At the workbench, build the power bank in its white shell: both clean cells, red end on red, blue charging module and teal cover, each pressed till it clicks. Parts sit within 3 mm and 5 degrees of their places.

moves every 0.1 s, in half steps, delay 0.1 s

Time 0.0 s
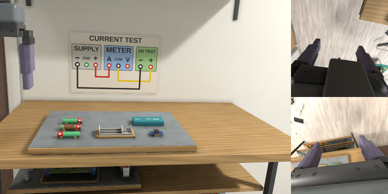C514 R439527359500600500401500485094e504437335 L360520391500600500599500515094e314494319

hold
B502497502
B508489509
B517479517
B525469525
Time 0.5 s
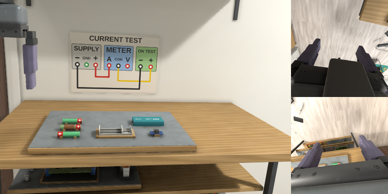C514 R440527363500600500401500483094e505437339 L361520393500600500599500517094e315494320

B531461531
B535456535
B538453538
B539453539
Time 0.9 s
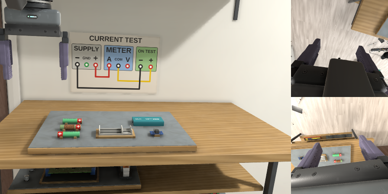C514 R448527387500600500404500474094e514437366 L366520409500600500596500526094e326494331

B537454537
B533458534
B528465529
B522473522
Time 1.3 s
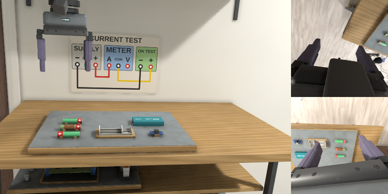C514 R454527415500600500407500463094e522437402 L370520428500600500593500537094e339494346

B514483514
B506493506
hold
hold
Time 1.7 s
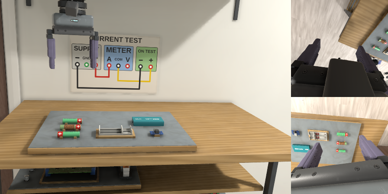C514 R455527424500600500409500460094e524437418 L370520434500600500592500540094e344494353

hold
hold
hold
R497504505500492500492
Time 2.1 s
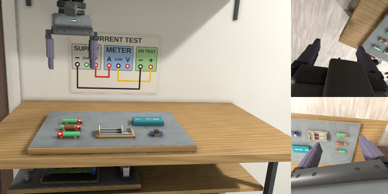C514 R454527423500600500408500460094e524437417 L370520433500600500592500540094e344494352

R495512512500480500500
R490526525500456500500
R485538537500432500500
R479546545500416500500
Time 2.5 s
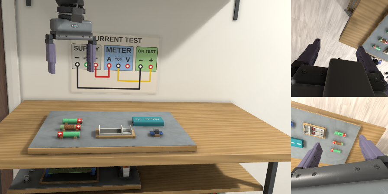C514 R453531427500600500421500438090e523440418 L370520433500600500592500540094e344494352

R478550549500410500500
R479552551500406500500
R481552551502406499500
R481552551502406499500
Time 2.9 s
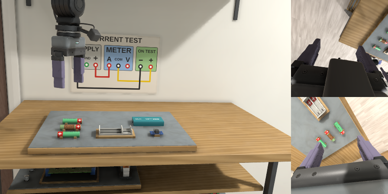C514 R448542438500600499478500402086e516450420 L370520433500600500592500540094e344494352

R478552549500406500500
R479550551500408500500
R479550551501408502500
R481550551501406502500
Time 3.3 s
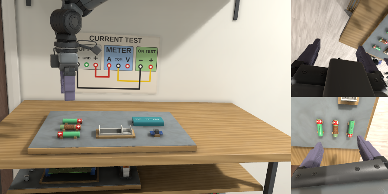C514 R444554449500600499546499411086e508457424 L370520433500600500592500540094e344494352

R479552551502406499500
R479550551502406499500
R478550549500406500500
R480548547501412502500
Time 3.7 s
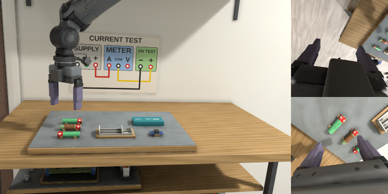C514 R439565461500600500593500463086e499462429 L370520433500600500592500540094e344494352

R482542542501422502500
R489528530502446499500
R494516516502470499500
R499506504500486500500
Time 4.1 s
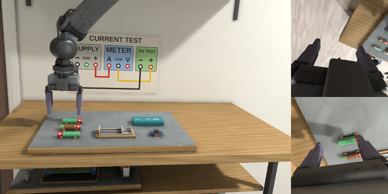C514 R436573469500600500599500512086e489464434 L370520433500600500592500540094e344494352

R500502500
hold
hold
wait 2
R504492499
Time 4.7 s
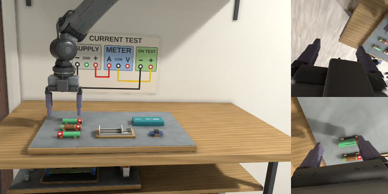C514 R435574469500600500599500516086e488464434 L370520433500600500592500540094e344494352

R508484498
R516476498
R521474494500502500500
R525482493
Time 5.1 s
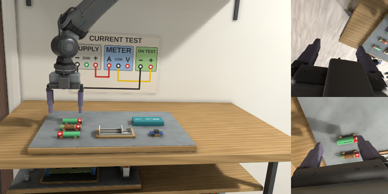C514 R437570468500600500599500516086e491463434 L370520433500600500592500540094e344494352

R526490491
R519496495
R510500497
hold
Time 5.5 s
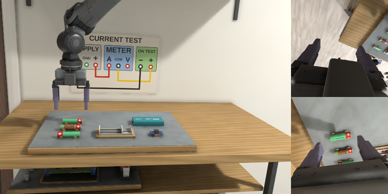C514 R442568467500600500599500515086e496460433 L370520433500600500592500540094e344494352

hold
hold
R500506500
R500514500
R500522500
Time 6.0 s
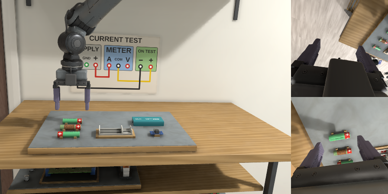C514 R443568467500600500599500515086e496460432 L370520433500600500592500540094e344494352

R500528500
R500532500
R500530500
R500524500
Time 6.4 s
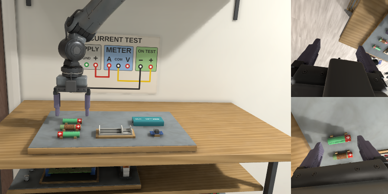C514 R443574467500600500599500515086e493463432 L370520433500600500592500540094e344494352

R500516500
R500508500
hold
hold
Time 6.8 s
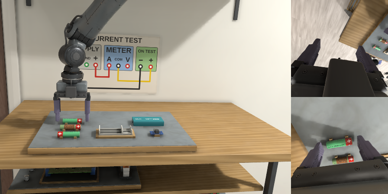C514 R443578467500600500599500515086e492464432 L370520433500600500592500540094e344494352

R500500500502500499467
hold
hold
hold
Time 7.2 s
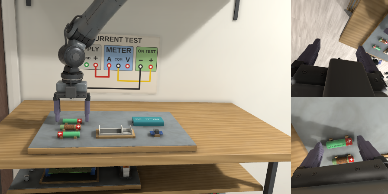C514 R443578467500600500599500515086e492464432 L370520433500600500592500540094e344494352

hold
hold
hold
hold
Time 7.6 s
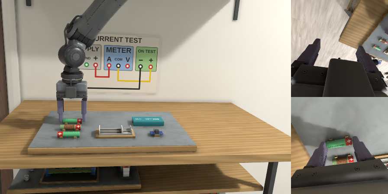C514 R443578467500600500599500515064e492464432 L370520433500600500592500540094e344494352

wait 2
R509494495
R524488487
R556486468499500496500
R582486453500500494500
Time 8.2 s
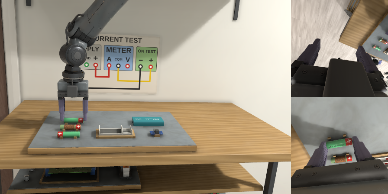C514 R445576466500600501599500515064e495463431 L370520433500600500592500540094e344494352

R595492447502500493500
R595498447500500494500
R572504460500500494500
R545508475
